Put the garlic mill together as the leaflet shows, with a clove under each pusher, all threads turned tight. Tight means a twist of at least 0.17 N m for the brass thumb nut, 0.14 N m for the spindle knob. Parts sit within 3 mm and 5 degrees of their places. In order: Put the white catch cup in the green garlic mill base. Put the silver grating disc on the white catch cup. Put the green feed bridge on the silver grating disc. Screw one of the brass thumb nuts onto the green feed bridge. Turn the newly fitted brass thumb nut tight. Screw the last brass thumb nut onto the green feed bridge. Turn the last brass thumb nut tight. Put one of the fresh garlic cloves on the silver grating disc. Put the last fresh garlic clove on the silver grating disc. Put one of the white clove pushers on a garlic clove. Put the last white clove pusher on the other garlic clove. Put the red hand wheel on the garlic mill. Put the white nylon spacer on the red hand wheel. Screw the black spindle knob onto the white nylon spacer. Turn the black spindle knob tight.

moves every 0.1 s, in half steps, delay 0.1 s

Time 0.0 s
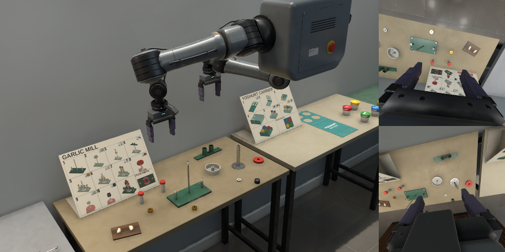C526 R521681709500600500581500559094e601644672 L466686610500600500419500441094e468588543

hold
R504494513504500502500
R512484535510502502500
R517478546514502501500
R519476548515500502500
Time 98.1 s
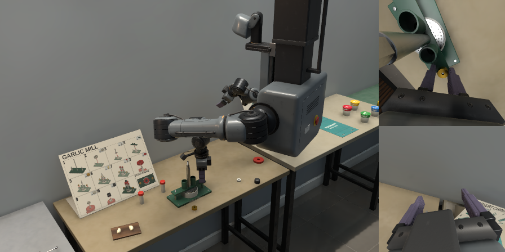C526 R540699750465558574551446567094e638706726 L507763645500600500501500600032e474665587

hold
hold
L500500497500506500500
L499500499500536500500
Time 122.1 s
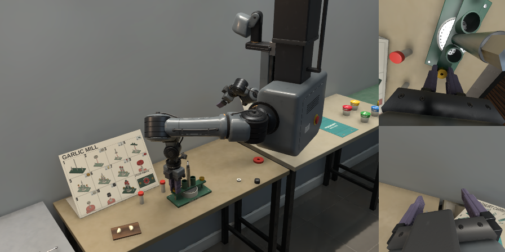C526 R540700750466558574551446567094e638705726 L476763622500600500574500433024e469651562

hold
L501500501500500500510
L501500501500500500507
hold
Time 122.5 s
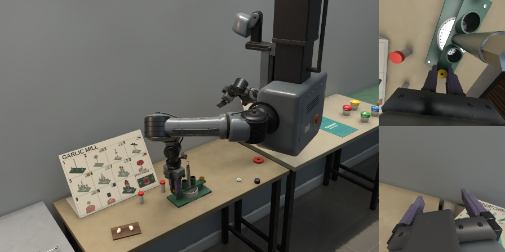C526 R540699750465558574551446567094e638705726 L476763622500600500574500433024e469651562

hold
hold
L500500500
L499500499500498500500
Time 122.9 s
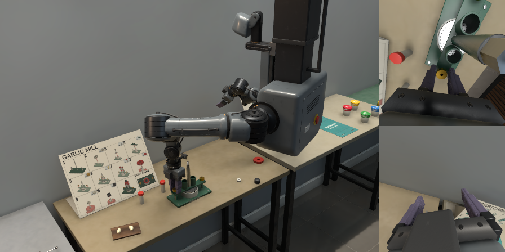C526 R540699751466558574551446567094e638705726 L476763623500600500574500433031e469651562

L499502499501470499500
L500504500501436499500
L500504500500410500500
L500500500500394500500
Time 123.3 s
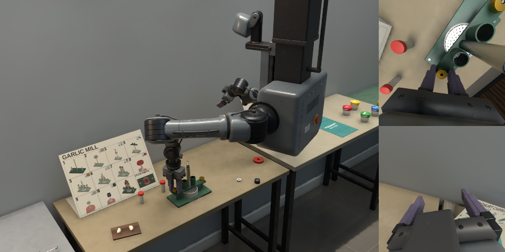C526 R540699750466558574551446567094e638705726 L476763622501600501592500461031e469653561

L500500500500388500500e501518486
L500500497500386500500
L500500500500386500500
L500502500499386499500e502518496
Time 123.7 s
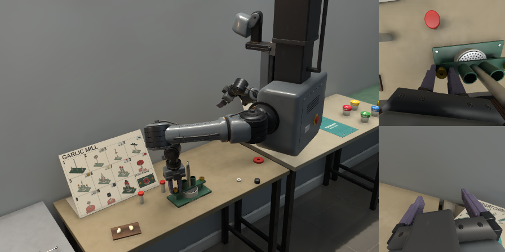C526 R540699750466558574551446567094e638705726 L476763622500600501584499553031e469659557

L500500500499384499500
L500500500500384500500
L500500500500386500500
L500500500500386500500e502512496
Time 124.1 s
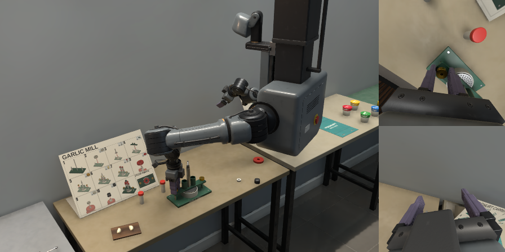C526 R540699750466558574551446567094e638705726 L476763622500600501523499597031e469662556

L500500500499386499500
L500500500499386499500
L500502500500384500500
L500500500500384500500e503516495
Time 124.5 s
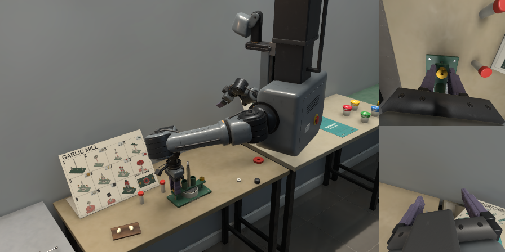C526 R540699750466558574551446567094e638705726 L476763622500600500440500580031e470666555

L500500500499386499500e500500500
L500500500499386499500e498492504
L500500500500386500500
L500500500500386500500e500500500
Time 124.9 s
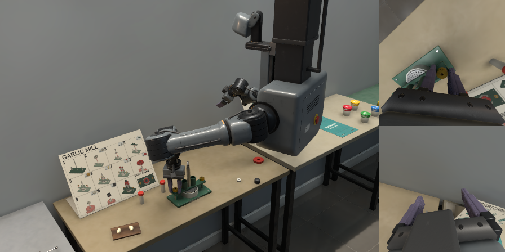C526 R540699750465558574551446567094e638705726 L476763622500600500400500505031e470667555

L501500499500386500500e499494501
L501500501500388500500
L500500500501424499500
L500500500501470499500
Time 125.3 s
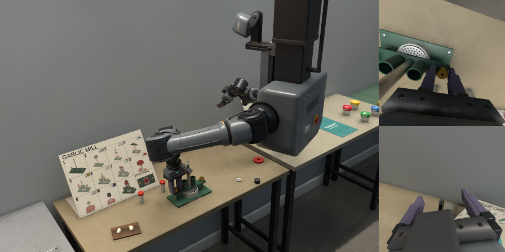C526 R540699751466558574551446567094e638705726 L476763622500600500429500430031e470668555

hold
hold
L500500500500502500469
hold
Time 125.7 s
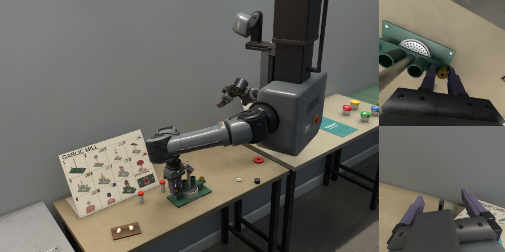C526 R540699750465558574551446567094e638705726 L476763622500600501434501425031e470669554

hold
hold
L501500501500500500500
hold
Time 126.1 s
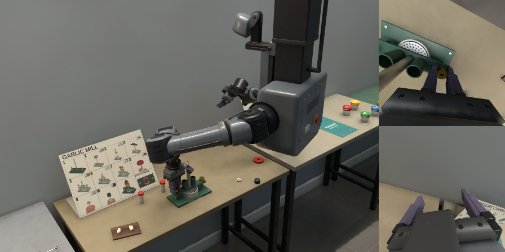C526 R540700750466558574551446567094e638705726 L476763622500600501433501426024e470668554

L501500501500502500500
L499498501500528500500
L499498501497564500500e497484511
L499498501497590500500
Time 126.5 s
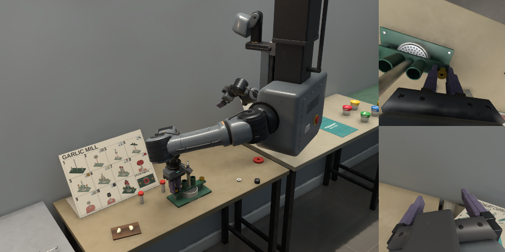C526 R540700750466558574551446567094e638705726 L476763622500600500418500443024e470667555

L499498501500606500500
L499498501500612500500e497482508
L499498501500614500500
L500498503500614500500
